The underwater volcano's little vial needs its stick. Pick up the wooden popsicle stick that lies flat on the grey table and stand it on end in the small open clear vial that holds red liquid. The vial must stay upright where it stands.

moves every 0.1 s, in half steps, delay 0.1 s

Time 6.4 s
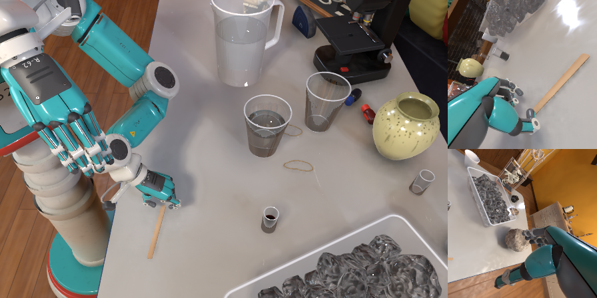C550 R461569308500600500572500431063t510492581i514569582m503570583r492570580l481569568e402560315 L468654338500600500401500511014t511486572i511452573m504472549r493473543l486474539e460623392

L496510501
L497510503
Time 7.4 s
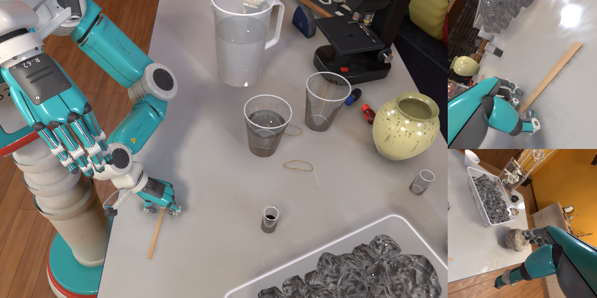C550 R461569308500600500572500431063t510492581i514569582m503570583r492570580l481569568e402560315 L467660338500600500401500511014t511486572i511452573m504472549r493473543l486474539e458625393

L498498501
hold
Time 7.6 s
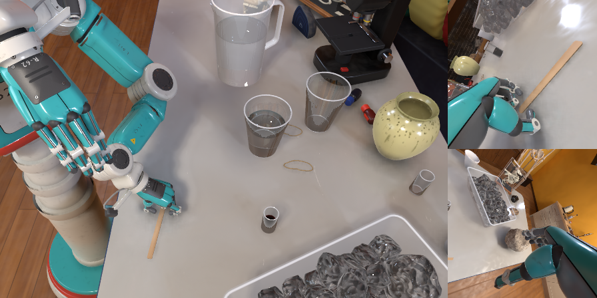C550 R461569308500600500572500431063t510492581i514569582m503570583r492570580l481569568e402560315 L467660338500600499401500511014t511486572i511452572m504472549r493473543l486474539e458625393

hold
hold
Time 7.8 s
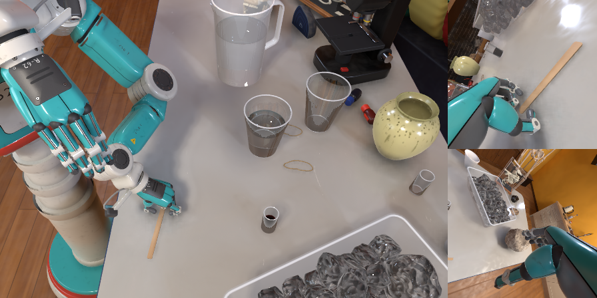C550 R461569308500600500572500431063t510492581i514569582m503570583r492570580l481569568e402561315 L467660338500600500401500511014t511486572i511452573m504472549r493473543l486474539e458625393

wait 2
L499500502t500495500i500505501
Lt500496499i500503499
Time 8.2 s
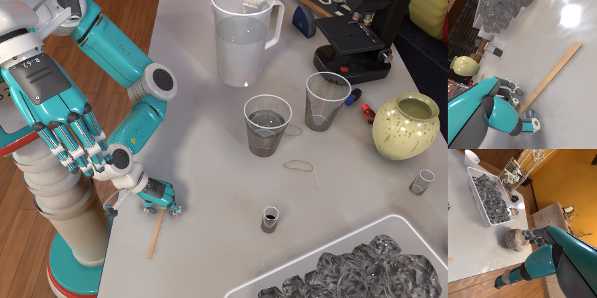C550 R461569308500600500572500431063t510492581i514569582m503570583r492570580l481569568e402560315 L467660338500600500401500512014t511486572i511452573m504472549r493473543l486474539e458625393

L496502501t500494499i501504499m501500498r500500498l501500499
L496504501i501503499l501500498
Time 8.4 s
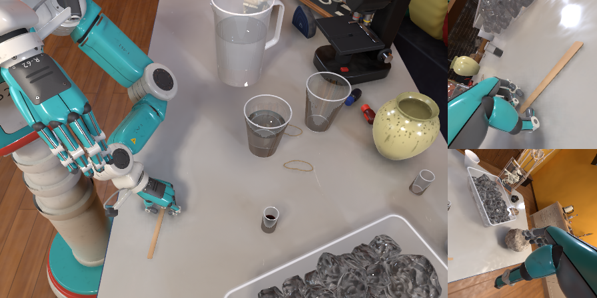C550 R461569308500600500572500431063t510492581i514569582m503570583r492570580l481569568e402560315 L467660338500600500401500511010t511484572i511455573m504472549r493473543l486474539e458625393

Lt500497499m500500498
Li500502500m500500498r500500498l500500498
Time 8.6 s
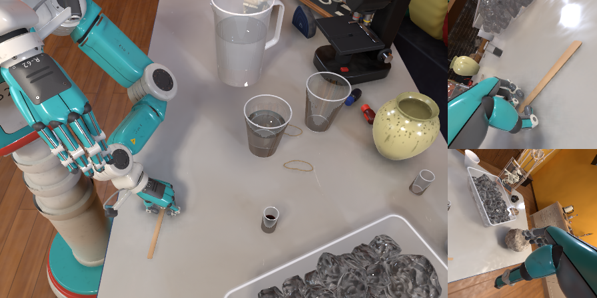C550 R461569308500600500572500431063t510492581i514569582m503570583r492570580l481569568e402560315 L467660338500600500401500512007t511481571i512457572m504471548r493473542l486474538e458625393

Lt500498500i500502500m500500498
Lt500498500i500502500m500500498r500500498
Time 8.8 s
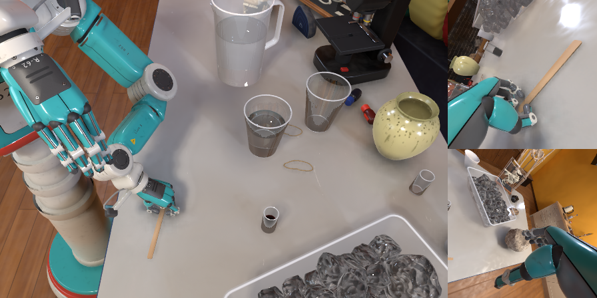C550 R461569308500600500572500431063t510492581i514569582m503570583r492570580l481569568e402560315 L467661338500600500401500512004t511479571i512458571m504471546r493474541l486474537e458625393

Lt500498500i500502500m500500498l500499499
Lt500498500i500502500r500499499
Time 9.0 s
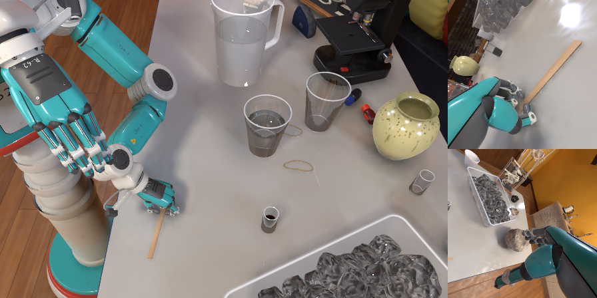C550 R461569308500600500572500431063t510492581i514569582m503570583r492570580l481569568e402560315 L467661338500600500401500512002t511478571i512459571m504471545r493474540l486474536e458625393

Lt500498500i500502500
Lt501497500i501503500m500499499r500499499
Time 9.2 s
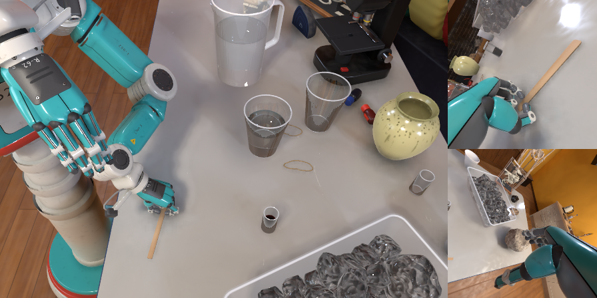C550 R461569308500600500572500431063t510492581i514569582m503570583r492570580l481569568e402560315 L467661338500600500401500512001t511477571i512460571m504471544r493473539l486473535e458625393

Ll500500499
Lt500496499m500499499r500499499
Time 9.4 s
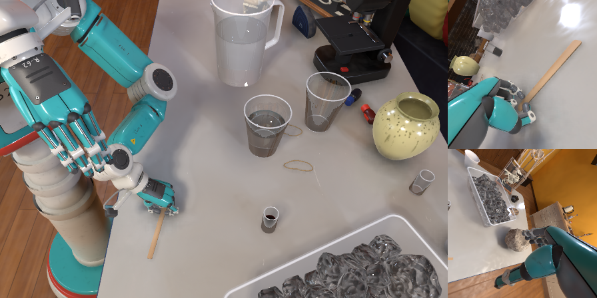C550 R461569308500600500572500431063t510492581i514569582m503570583r492570580l481569568e402560315 L467661338500600500401500511001t511477571i512461571m504471544r493473539l486473535e458625393

Lt500496499i500503499
hold
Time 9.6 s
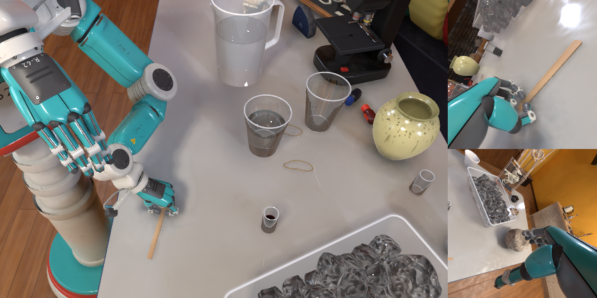C550 R461569308500600500572500431063t510492581i514569582m503570583r492570580l481569568e402560315 L467660338500600500401500511001t511477571i513461571m504470543r493472538l485473535e458625393

Lt501496499
hold
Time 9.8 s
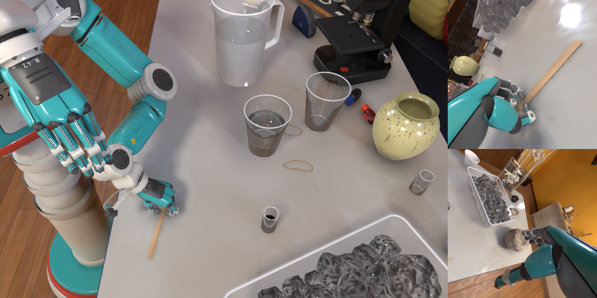C550 R461569308500600500572500431063t510492581i514569582m503570583r492570580l481569568e402560315 L467660338500600500401500511001t511477571i512461571m504470543r493472538l485473535e458625393

hold
L498496501
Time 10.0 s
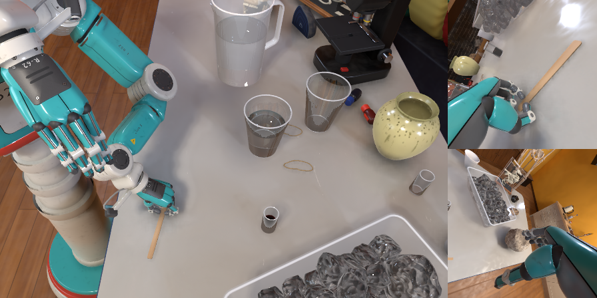C550 R461569308500600500572500431063t510492581i514569582m503570583r492570580l481569568e402560315 L467660338500600500401500512001t511477571i512461571m504470543r493472538l485473535e458625393

L498492501t501497499i500503500
L498484501
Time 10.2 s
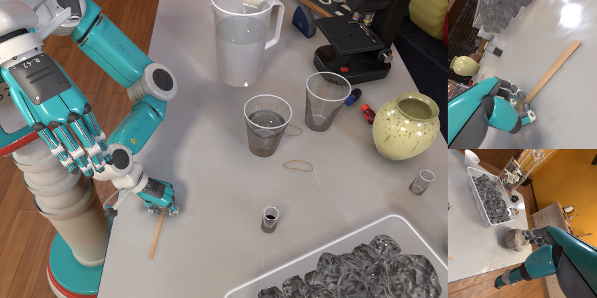C550 R461569308500600500572500431063t510492581i514569582m503570583r492570580l481569568e402560315 L467660338500600500401500512001t512477571i512461572m504470543r493472538l485473535e458625393

L499478502t500497499
L499470502m500501501l501500501
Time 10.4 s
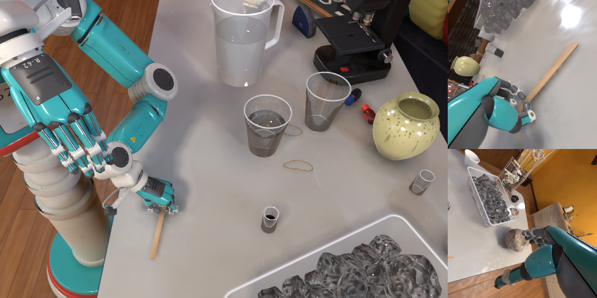C550 R461569308500600500572500431063t510492581i514569582m503570583r492570580l481569568e402560315 L467658338500600500401500512001t512477571i512461573m504470543r493472538l485473535e459625393

L501464502501502498500i501504498r500501501
L502462501504510493500t500496499
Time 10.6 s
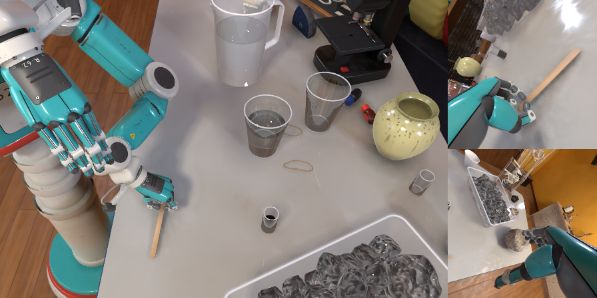C550 R461569308500600500572500431063t510492581i514569582m503570583r492570580l481569568e402560315 L467655338500600500401500512001t511477572i512461573m504471543r493472538l486473535e459624393

L505460503507518488500
L509456504510522485500
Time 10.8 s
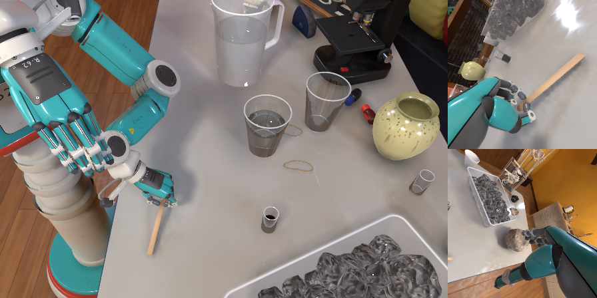C550 R461569308500600500572500431063t510492581i514569582m503570583r492570580l481569568e402560315 L468651338503600501401503516001t511477572i512461572m504471544r493473539l486473535e460622392

L513452503512526482500
L515448502511528480500
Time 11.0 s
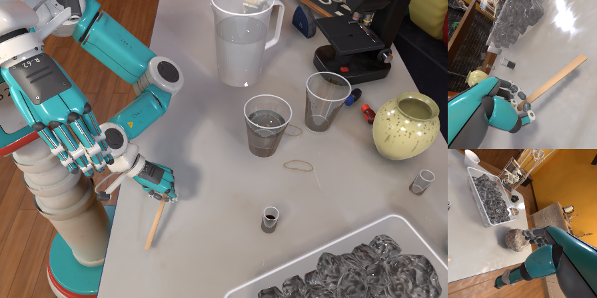C550 R461569308500600500572500431063t510492581i514569582m503570583r492570580l481569568e402560315 L469646339510599505403508525001t511477572i512461572m504471544r493473539l486473535e462620392

L517446502511530480500
L521448501513530480500
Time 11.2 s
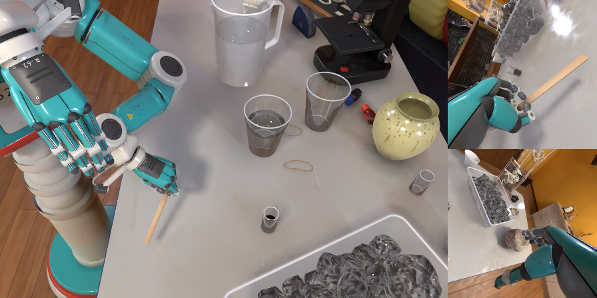C550 R461569308500600500572500431063t510492581i514569582m503570583r492570580l481569568e402560315 L472641339517598508407514535001t511477572i512461572m504471544r493473539l486473535e464618393

L523450500513530480500
L524450498513530480500e523460508
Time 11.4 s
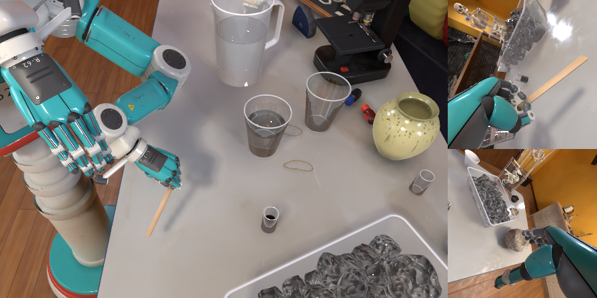C550 R461569308500600500572500431063t510492581i514569582m503570583r492570580l481569568e402560315 L474636339525596510413518546001t511477572i512461572m504471544r493473539l486473535e467614393

L526450497513530478500
L530454496511530478500
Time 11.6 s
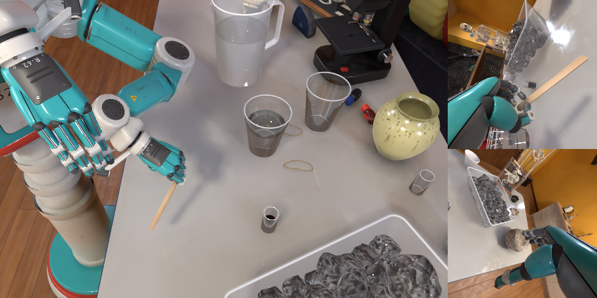C550 R461569308500600500572500431063t510492581i514569582m503570583r492570580l481569568e402560315 L477630338534593511420522556001t511477572i512461572m504471544r493473539l486473535e469610394

L532456498511530480500
L532458498513530480500
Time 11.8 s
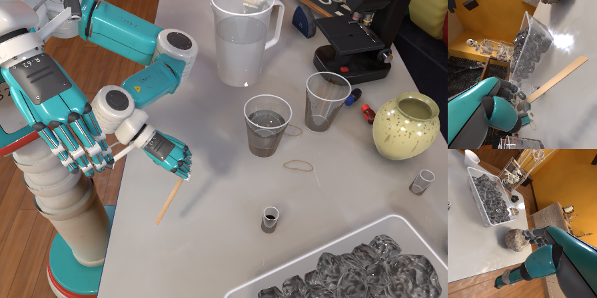C550 R461569308500600500572500431063t510492581i514569582m503570583r492570580l481569568e402560315 L481626338542590511429525566001t511477572i512461572m504471544r493473539l486473535e471607396

L534458495513530480500
L535462493513530480500
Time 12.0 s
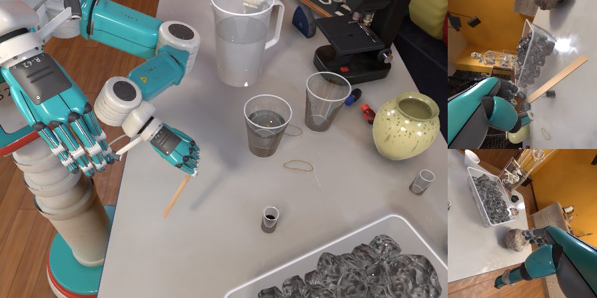C550 R461569308500600500572500431063t510492581i514569582m503570583r492570580l481569568e402560315 L485621338550586510439527575001t511477572i512461572m504471544r493473539l486473535e472604398

L538464494511532478500
L538468494511532478500
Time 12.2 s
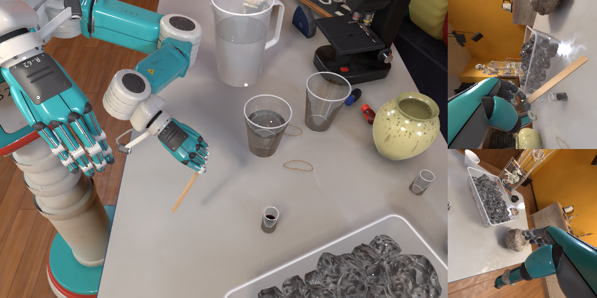C550 R461569308500600500572500431063t510492581i514569582m503570583r492570580l481569568e402560315 L489617337557582508450527582001t511477572i512461572m504471544r493473539l486473535e473601400

L540470494513530480500
L542474493513530480500
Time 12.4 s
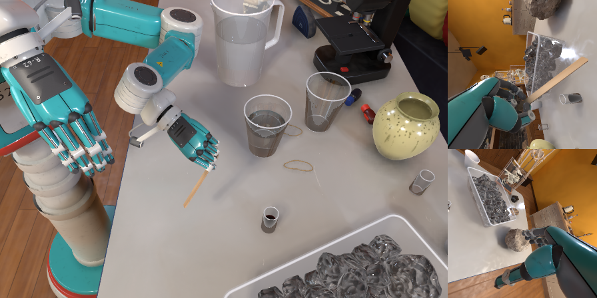C550 R461569308500600500572500431063t510492581i514569582m503570583r492570580l481569568e402560315 L493615336562578505459527587001t511477572i512461572m504471544r493473539l486473535e474599402

L541478491511530478500
L542482493511530478500
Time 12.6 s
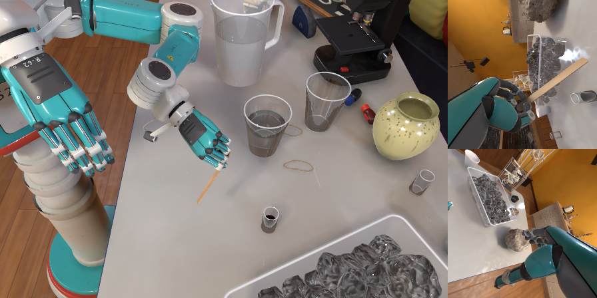C550 R461569308500600500572500431063t510492581i514569582m503570583r492570580l481569568e402560315 L499611335569572501474525593001t511477572i512461572m504471544r493473539l486473535e474597404

L542484493513530480500
L544488493513530480500
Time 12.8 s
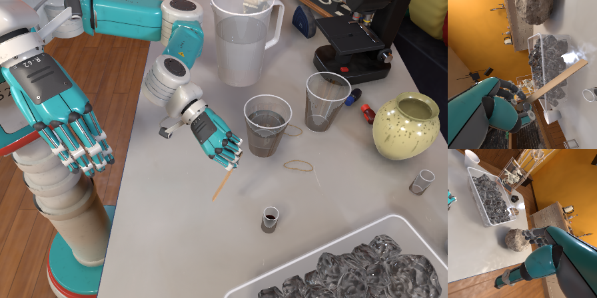C550 R461569308500600500572500431063t510492581i514569582m503570583r492570580l481569568e402560315 L504610334575567496486522596001t511477572i512461572m504471544r493473539l486473535e474595406

L544494493513530480500
L542502493511530478500
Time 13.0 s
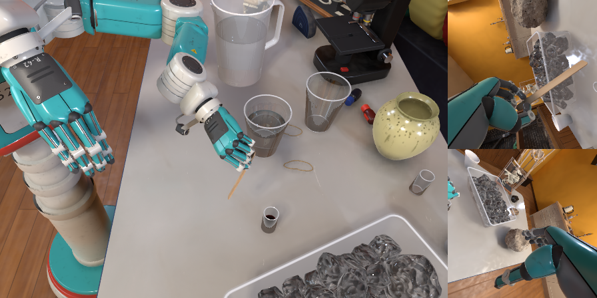C550 R461569308500600500572500431063t510492581i514569582m503570583r492570580l481569568e402560315 L509608333578561490498518598001t511477572i512461572m504471544r493473539l486473535e474594407

L540510494511530480500
L534518495513530480500
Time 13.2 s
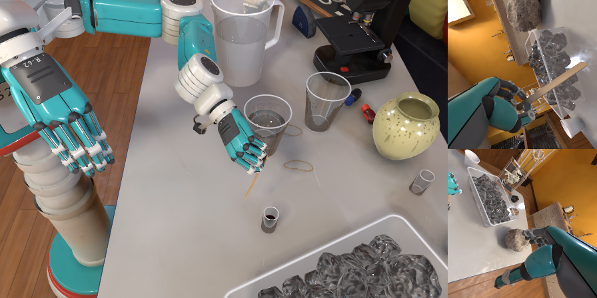C550 R461569308500600500572500431063t510492581i514569582m503570583r492570580l481569568e402560314 L513609332581557486507515599001t511477572i512461572m504471544r493473539l486473535e474593407

L528522495511528480500
L520526497510524483500
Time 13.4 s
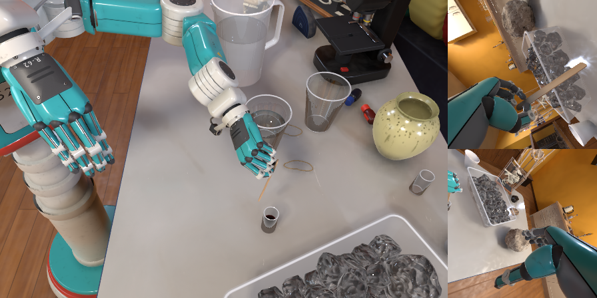C550 R461569308500600500572500431063t510492581i514569582m503570583r492570580l481569568e402560314 L518611331583551478521508597001t511477572i512461572m504471544r493473539l486473535e475593406

L512528499509520485500
L504528499506514490500
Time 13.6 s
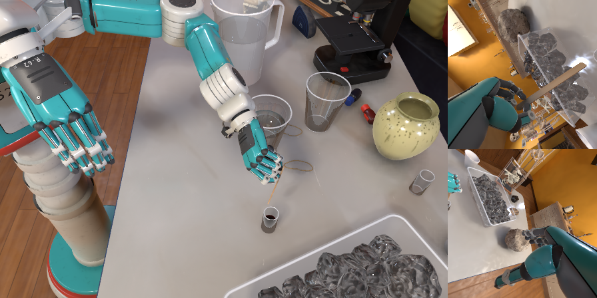C550 R461569308500600500572500431063t510492581i514569582m503570583r492570580l481569568e402560314 L520614330584547472530503595001t511477572i512461572m504471544r493473539l486473535e475592406

L500528500503508495500
L498522501501504498500
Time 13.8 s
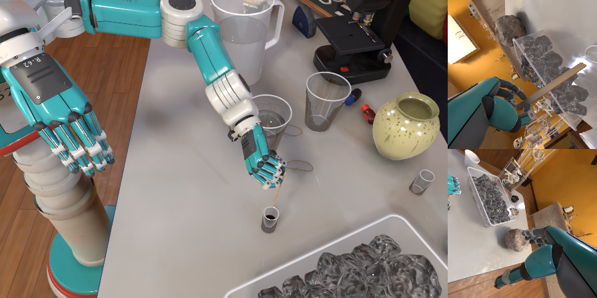C550 R461569308500600500572500431063t510492581i514569582m503570583r492570580l481569568e402560314 L521617330584545469534501594001t511477572i512461572m504471544r493473539l486473535e475593405

L496516501
hold
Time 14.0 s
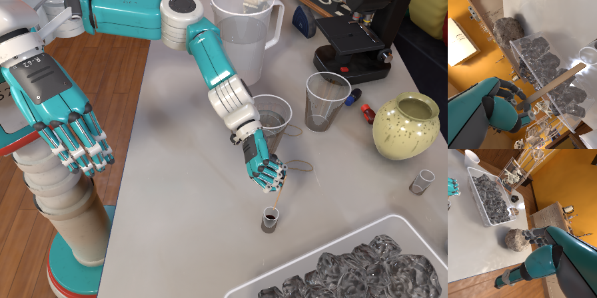C550 R461569308500600500572500431063t510492581i514569582m503570583r492570580l481569568e402560314 L522619330584544468535500594001t511477572i512461572m504471544r493473539l486473535e475593404

hold
hold
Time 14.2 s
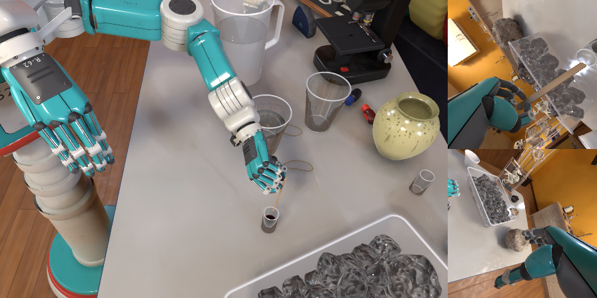C550 R461569308500600500572500431063t510492581i514569582m503570583r492570580l481569568e402560314 L522620330584544468535500594001t511477572i512461572m504471544r493473539l486473535e475594404

hold
L492500500t502496498i500503499
L490500501
L490498501
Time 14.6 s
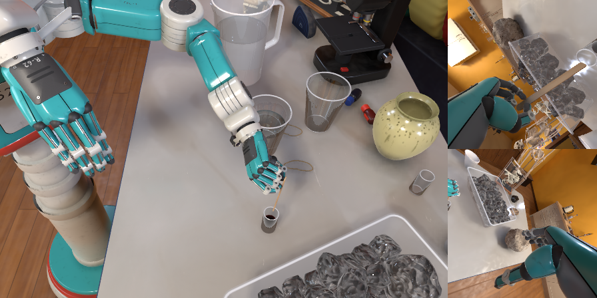C550 R461569308500600500572500431063t510492581i514569582m503570583r492570580l481569568e402560314 L522620330584544468535500594001t511477572i512461572m504471544r493473539l486473535e475594404

hold
hold
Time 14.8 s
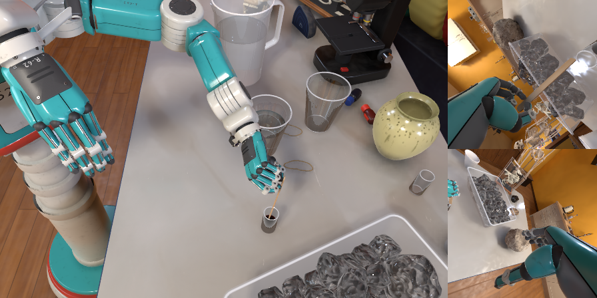C550 R461569308500600500572500431063t510492581i514569582m503570583r492570580l481569568e402560314 L521620330584544468535500594000t512476572i512461573m504471544r493473539l486473535e474594405

L498502507
L502504514
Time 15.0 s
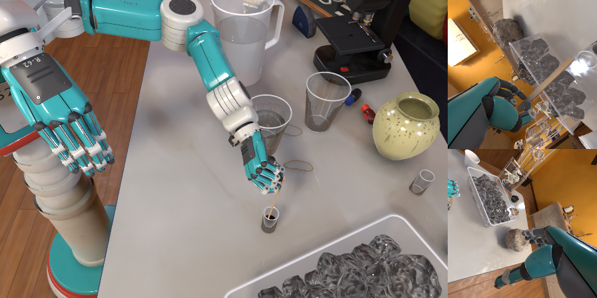C550 R461569308500600500572500431063t510492581i514569582m503570583r492570580l481569568e402560314 L521620330584544468535500594000t513476572i512461573m504471544r493473539l486473535e474594405

L499512513
L495522503502500499500
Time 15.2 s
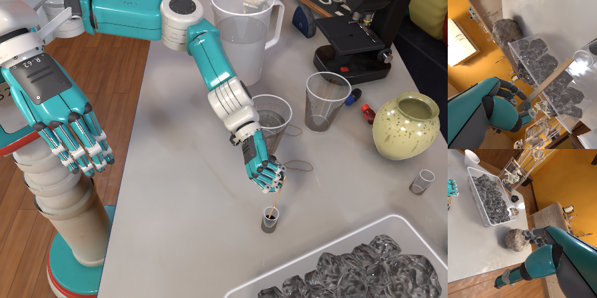C550 R461569308500600500572500431063t510492581i514569582m503570583r492570580l481569568e402560314 L521620331584544468535500594000t513476572i512461573m504471544r493473539l486473535e475594405

L491534498t499496498i501504498
L489540497501500498500
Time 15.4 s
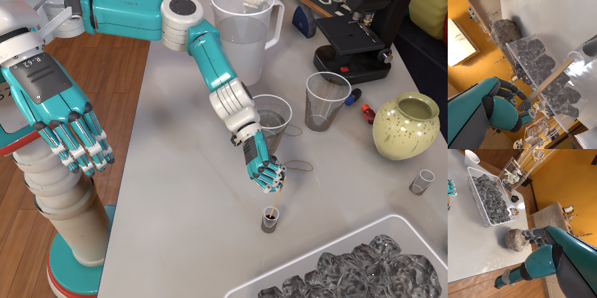C550 R461569308500600500572500431063t510492581i514569582m503570583r492570580l481569568e402560314 L522623332584544469535500594000t513476572i512461573m504471544r493473539l486473535e474595405

L489542499501500498500
L489542499501500498500
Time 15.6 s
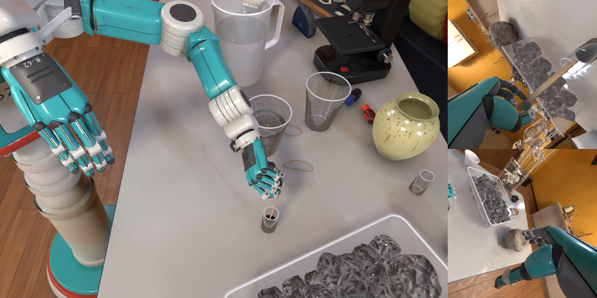C550 R461569308500600500572500431063t510492581i514569582m503570583r492570580l481569568e402560314 L522627332584544469535499594000t512476572i512461573m504471544r493473539l486473535e474598405

L491532498
L491520498501500498500
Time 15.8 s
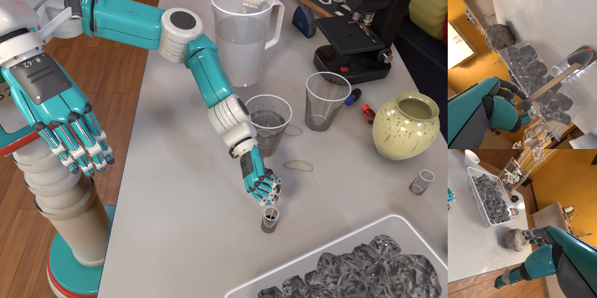C550 R461569308500600500572500431063t510492581i514569582m503570583r492570580l481569568e402560314 L521631331584544469535498594000t512476572i512461573m504471544r493473539l486473535e473601404

L494508500
L494502502
